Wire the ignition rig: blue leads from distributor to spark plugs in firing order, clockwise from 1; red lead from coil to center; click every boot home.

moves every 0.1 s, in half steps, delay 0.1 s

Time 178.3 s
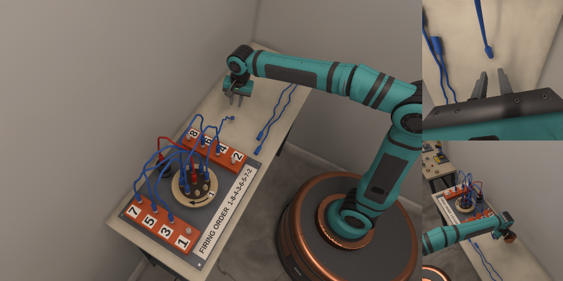C557 R529738440500600498404500527024

R492558458
R494540471
R498520484
R500510492500500500496
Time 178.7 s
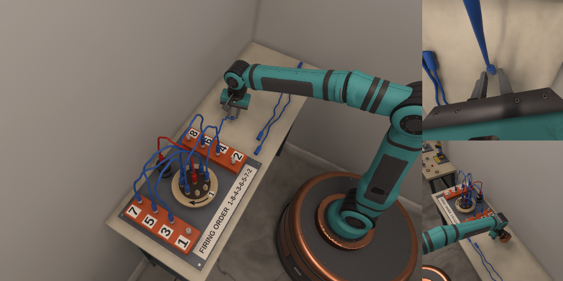C557 R527747435500600498404500527024

hold
R501498498500500500480
R501498498
hold
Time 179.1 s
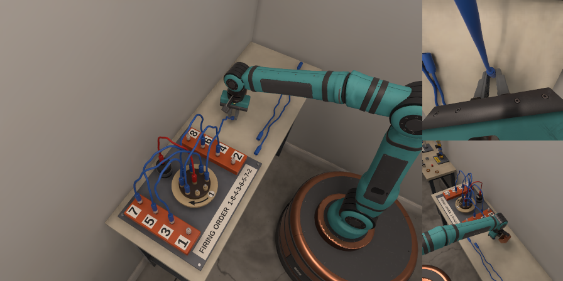C557 R527748434500600498404500527015

hold
R505474503498502501500
R507450502493504504500
R508428477483508507500
R507426438474510510500
R502434391464514511500
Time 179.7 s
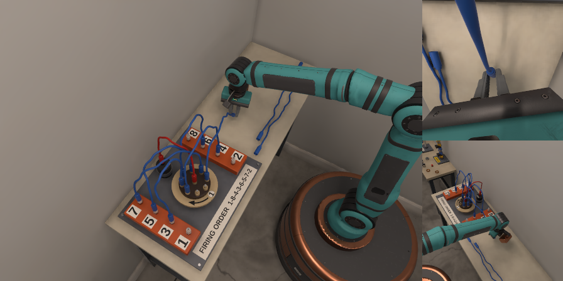C557 R528738431496599490405500531015

R499444361457516516500
R497448346452520519500
R499444344450520521500
R500440344451520522500
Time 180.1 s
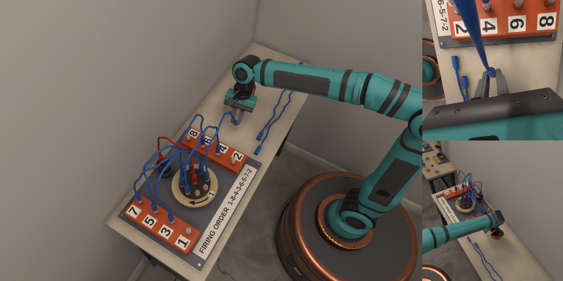C557 R528730410486594469408499540015

R500438351453518523500
R496450368461516521500
R491466392470512516500
R487494423483508510500
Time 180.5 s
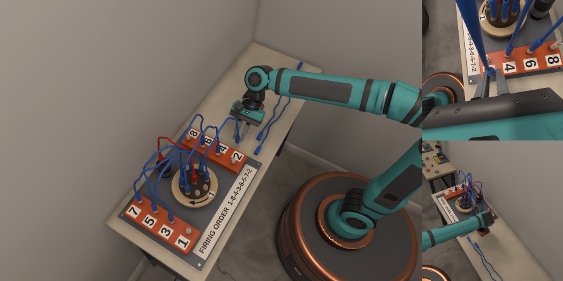C557 R527720383469579448414500550015

R484516449
R490528471497500502500
R494524487
hold
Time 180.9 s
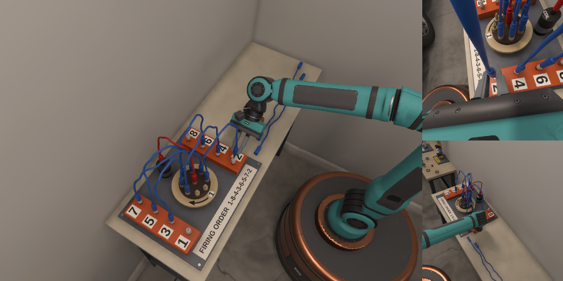C557 R525723377467576445414500551015

R502504499
hold
hold
hold
hold
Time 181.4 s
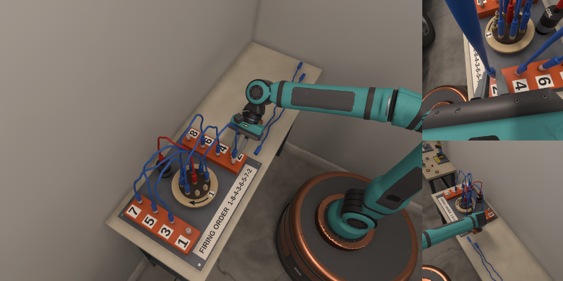C557 R525724377467576445414500551015

R502502499
R502508499
R502512499
R502512499
R502510499
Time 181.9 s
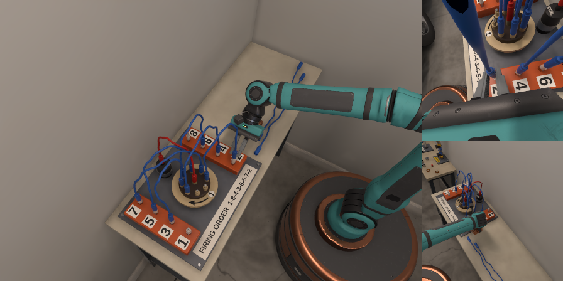C557 R525727377467576445414500551015

R502510499
R502510499
R502510499
R502510499
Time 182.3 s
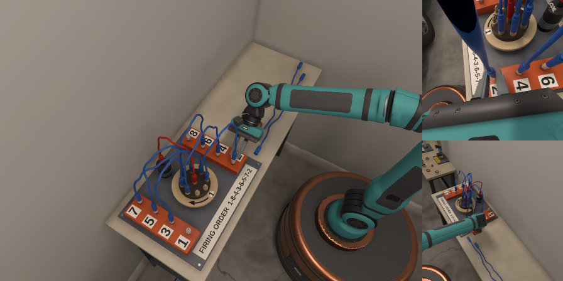C557 R525728377467576445414500551015

R502514499
R501516497
R501520497
R501520497
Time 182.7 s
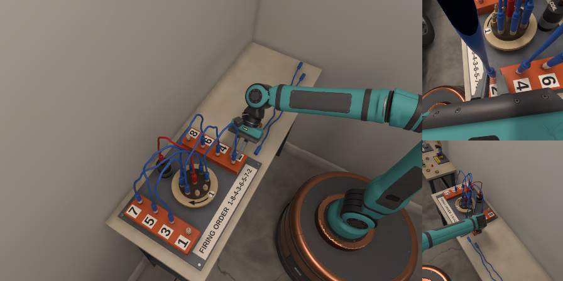C557 R525729377466576444414499551015

R500524496
R500526496
R499530494
R499532494
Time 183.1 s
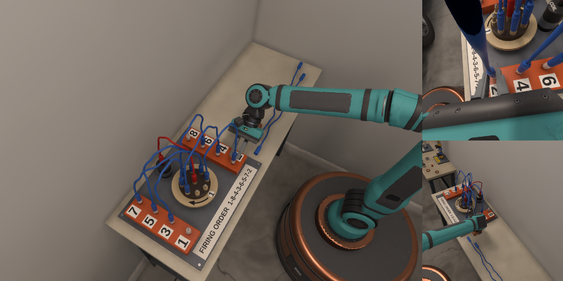C557 R525730377466575444414499551015

R499530494504502495500
hold
hold
hold
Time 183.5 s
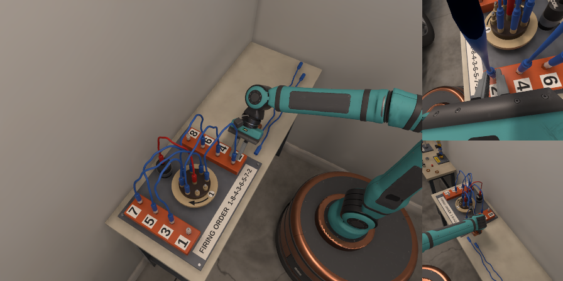C557 R525731377466576444414500552015

R501510497
R502500499
R502496499
R502492499
hold
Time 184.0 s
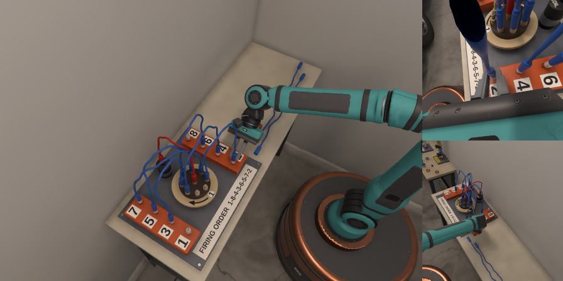C557 R525731377467577445414500552015

hold
R502496499
hold
hold
hold
R502498499
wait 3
R502498499500500500510
R502498499500500500509
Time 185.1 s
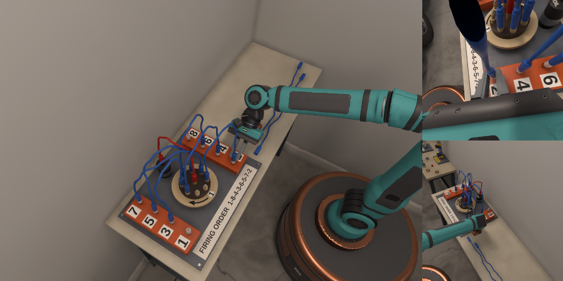C557 R525731377467577445415500552020

hold
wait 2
R509484511
R519464528
R530450542500496500500
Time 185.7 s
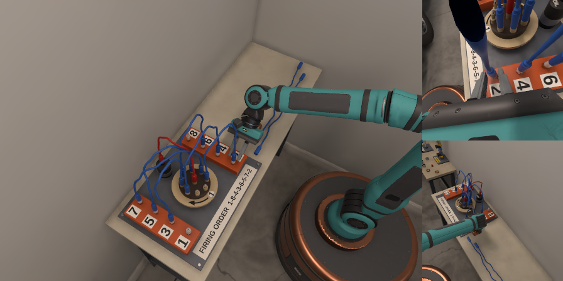C557 R525730377467577445414500552024

R534450549503490498500
R534464545513472495500
R534478538525446490500
R533492528536422490500
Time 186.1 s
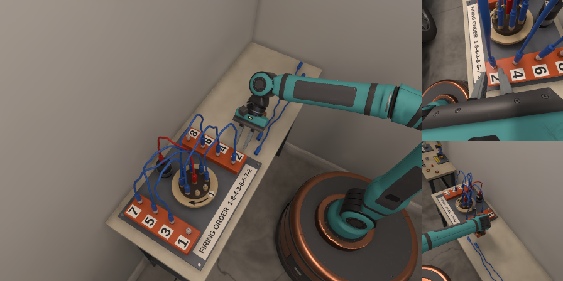C557 R531722386473580445410500544024

R531504522544404492500
R527510515549396499500
R526512513553392505500
R524512511552394514500
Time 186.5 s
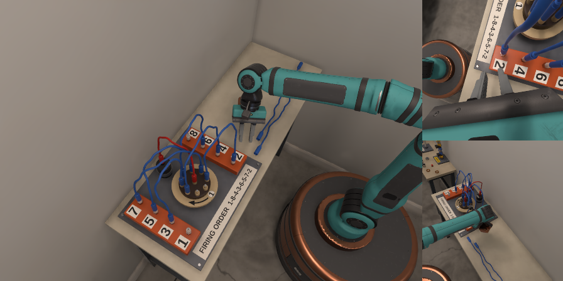C557 R536723390503593462401499488024

R522512511549394520500
R522512510544394530500
R520512509541394537500
R519510508534396544500
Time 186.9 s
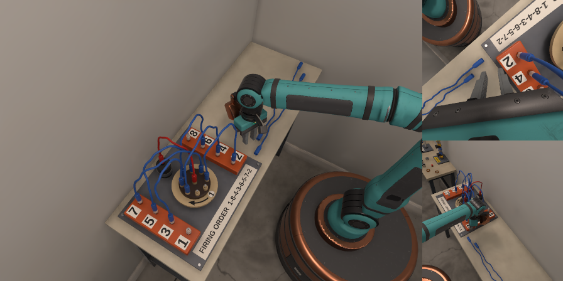C557 R539726392504600494428499430024

R519508507528398547500
R518508506518404548500
R519506503511410547500
R517502504503418545500
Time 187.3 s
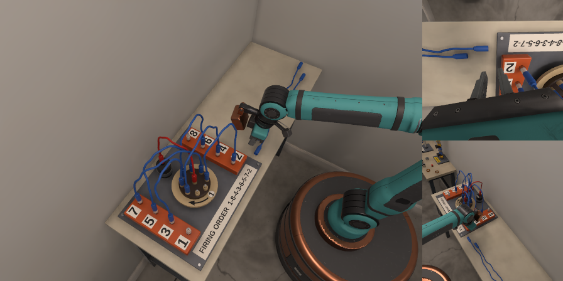C557 R542728393476597504482499402024

R517500504499426540500
R516498504494430538500
R516498502490432535500
R516498502486428534500
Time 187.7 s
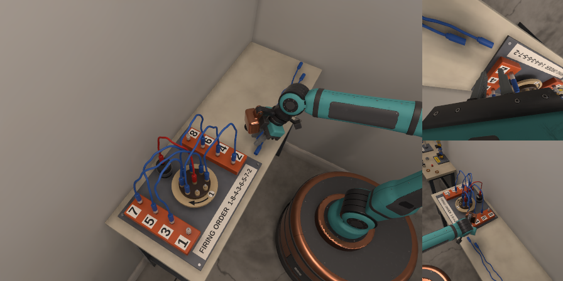C557 R545728394455588487527499404024

R518498502482424534500
R519504502478422534500
R520514503474422531500
R516532502476434524500
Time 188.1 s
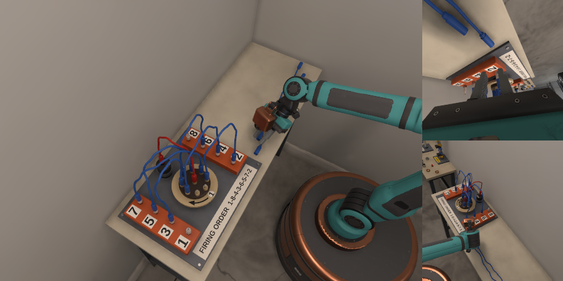C557 R548728394451575456566500425024

R514546503479450516500
R510548500486468509500
R508538497
R503522498
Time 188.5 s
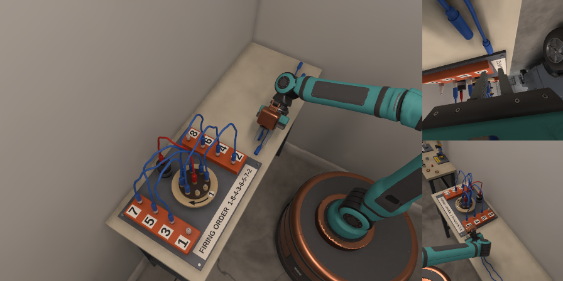C557 R550736395460565435585500447024

hold
R502502499
hold
hold
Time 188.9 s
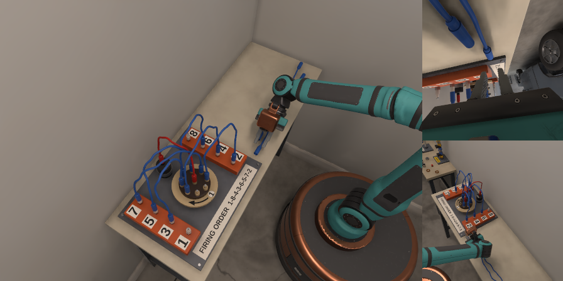C557 R550738394461564435586500448024

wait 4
R500498500
hold
hold
R502498499
hold
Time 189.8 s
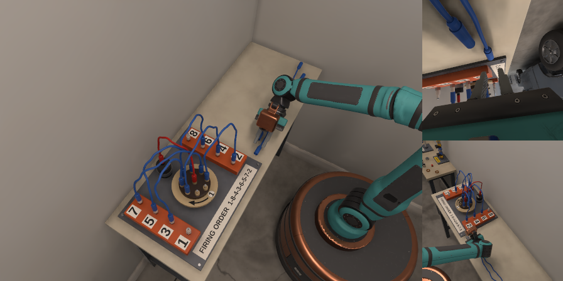C557 R550738395461564435586500448024

R503502498
R502520496
R502540496
R501552497
R501550497
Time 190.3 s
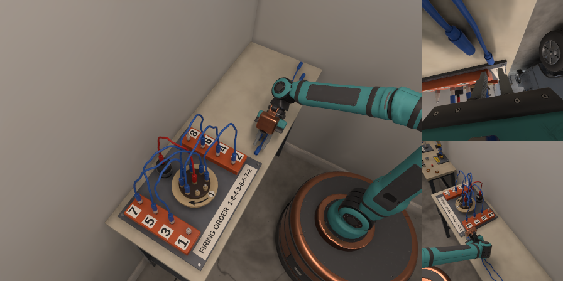C557 R550745394461564434586500448024

R501534497
R502522499
R502510499
R502504499500500500496
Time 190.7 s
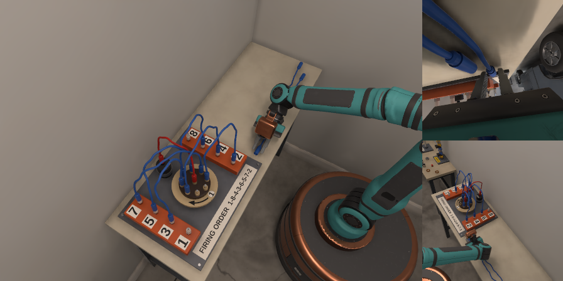C557 R550749394461564434586500448024

hold
R502498499500500500480
hold
hold
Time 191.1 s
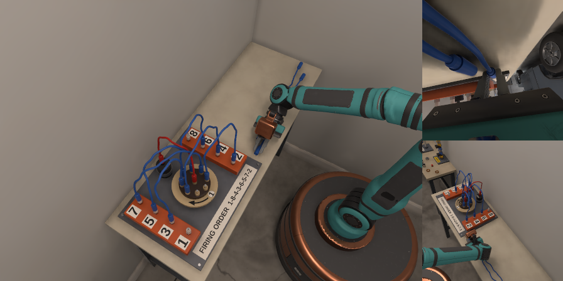C557 R550749394461564434586500448016

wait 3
R500470493505498497500
R500440484511494496500
R497416460527484486500
R494414439540476481500
